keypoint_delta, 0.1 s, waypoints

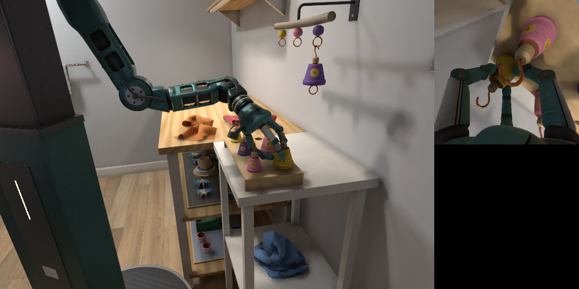R 154 305 691, 54 82 -20, -10 30 95, 37, tips 0 -31 152, 18 10 150, -25 15 152. Base. Camera 386, -2 36 93, 100 6 0

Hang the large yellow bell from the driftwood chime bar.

R499489499500505516503496488t500506498i499500499m508495497 B501500499
